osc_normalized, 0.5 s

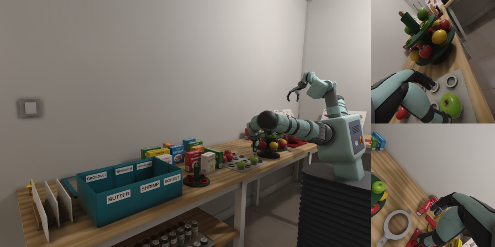R 455 -299 413, 0 0 -100, 100 0 0, 51, tips 12 7 104, 18 71 105, 4 71 105. L 450 216 90, 0 0 -100, -51 86 0, 63, tips 12 -2 105, 18 -77 106, 3 -77 105. Base. Camera -305 1463 479, 75 -64 -15, -65 -76 1

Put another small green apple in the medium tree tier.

[0.000, 0.000, 0.000, 0.000, 0.000, 0.000, -0.28, 0.000, 0.000, 0.000, 0.000, 0.000, 0.000, 0.000, 0.000, 0.000, 0.002, -0.006, -0.023, 0.000, 0.000, 0.000, -0.55, 0.000, 0.000, 0.000, 0.000, 0.000, 0.000, 0.000, 0.000, 0.000, 0.000, 0.000, 0.000]
